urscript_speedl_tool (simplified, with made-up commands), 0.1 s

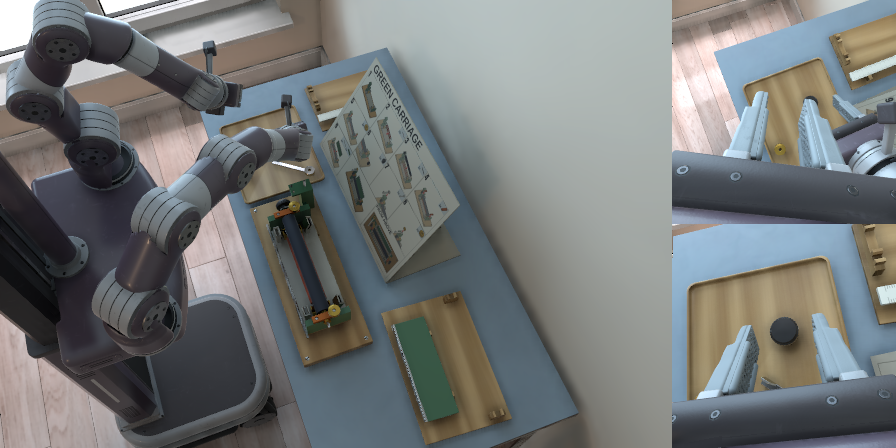R -169 1401 1014, -24 71 66, 94 1 34, 52. L -267 1218 988, 9 79 60, 98 2 -19, 31. Base. Camera 1474, -2 88 47, 100 2 0

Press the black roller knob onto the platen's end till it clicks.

right: speedl(in_tool([-0.005, -0.012, 0.079, 0.00, 0.00, 0.00]), a=5)
right: rq_move(115)
left: speedl(in_tool([0.000, 0.000, 0.000, 0.00, 0.00, 0.00]), a=5)
left: rq_move(171)
set_base([0.000, 0.000, 0.00])
